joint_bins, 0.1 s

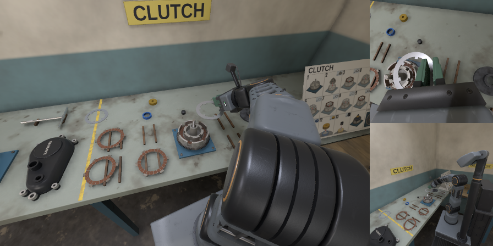R joints 46 -13 127 59 50 86, 406 -175 151, 77 16 -62, 23 -97 4, 11. Torso joints 292. Base. Head -23 46. Camera 14 135 521, 64 -28 -72, -39 -92 0

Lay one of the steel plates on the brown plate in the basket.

126 126 128 127 133 126 1 128 128 128 128 128 128
